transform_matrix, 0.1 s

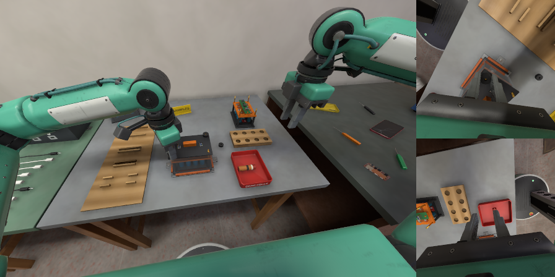R 429 -298 205, 0 0 -100, -100 0 0, 31. L 428 62 114, 0 -1 -100, 91 42 0, 21. Base. Head -8 45. Camera 135 -13 456, 70 -10 -70, -14 -99 0
right matrix: 0.005 -1.000 -0.004 0.429 -1.000 -0.005 -0.001 -0.298 0.001 0.004 -1.000 0.205; gripper: 0.031
left matrix: -0.420 0.908 -0.002 0.428 0.908 0.420 -0.007 0.062 -0.005 -0.005 -1.000 0.114; gripper: 0.021
base: 0.000 0.000 0.000
head: -0.144 0.779

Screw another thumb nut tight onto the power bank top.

right matrix: 0.005 -1.000 -0.004 0.429 -1.000 -0.005 -0.003 -0.298 0.003 0.004 -1.000 0.204
left matrix: -0.297 0.955 -0.004 0.428 0.955 0.297 -0.005 0.063 -0.004 -0.005 -1.000 0.114; gripper: 0.000
head: -0.142 0.779
